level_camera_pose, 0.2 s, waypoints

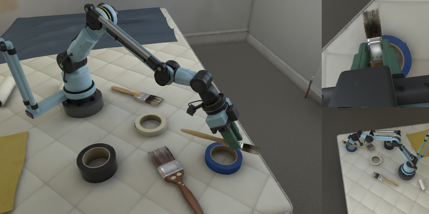R 205 532 530, 50 84 -21, -39 0 -92, 25. Camera 614, -2 60 80, 100 3 0
R551633383550584479461500408025

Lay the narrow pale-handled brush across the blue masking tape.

R551635380550584479462500408000
